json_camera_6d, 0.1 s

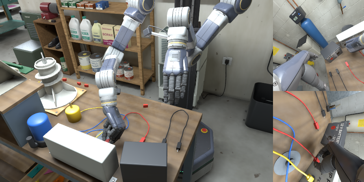R -112 192 826, -46 87 15, 84 48 -25, 3, tips 15 34 124, 16 58 125, 7 45 63, -11 43 56, -22 42 51. L 114 -6 732, 7 81 58, 23 -58 79, 96, tips 15 12 123, 21 -106 124, 4 -106 125, -13 -107 122, -28 -104 102. Base. Camera 675, -7 -82 -57
{"right": {"position": [-0.112, 0.192, 0.826], "rotation": [0.295, -0.006, 0.956, 0.837, 0.485, -0.255], "gripper": 0.003, "thumb": [0.015, 0.034, 0.124], "index": [0.016, 0.058, 0.125], "middle": [0.007, 0.045, 0.063], "ring": [-0.011, 0.043, 0.056], "little": [-0.022, 0.042, 0.051]}, "left": {"position": [0.114, -0.006, 0.732], "rotation": [-0.971, -0.072, 0.227, 0.227, -0.575, 0.786], "gripper": 0.096, "thumb": [0.015, 0.012, 0.123], "index": [0.021, -0.106, 0.124], "middle": [0.004, -0.106, 0.125], "ring": [-0.013, -0.107, 0.122], "little": [-0.028, -0.104, 0.102]}, "base": [0.000, 0.000, 0.000]}

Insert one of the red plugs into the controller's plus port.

{"right": {"position": [-0.116, 0.194, 0.824], "rotation": [0.295, -0.007, 0.956, 0.836, 0.486, -0.254], "gripper": 0.000, "thumb": [0.017, 0.049, 0.118], "index": [0.019, 0.043, 0.119], "middle": [0.007, 0.044, 0.063], "ring": [-0.010, 0.043, 0.056], "little": [-0.021, 0.041, 0.051]}, "left": {"position": [0.115, -0.005, 0.732], "rotation": [-0.971, -0.072, 0.228, 0.227, -0.576, 0.786], "gripper": 0.096, "thumb": [0.015, 0.012, 0.123], "index": [0.021, -0.106, 0.124], "middle": [0.004, -0.106, 0.125], "ring": [-0.013, -0.107, 0.122], "little": [-0.028, -0.104, 0.102]}, "base": [0.000, 0.000, 0.000]}
